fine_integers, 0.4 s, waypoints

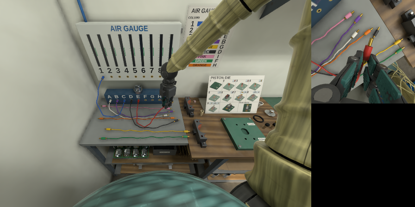R 613 -184 1064, 1 -3 -100, -91 -42 0, 13. Base. Camera 130 -16 1564, 70 -14 -70, -19 -98 0
61342,-18422,106386,26343,-16776,347,1335,0,0,0

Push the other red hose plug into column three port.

67833,-6750,112851,29007,-11711,475,0,8,1,4
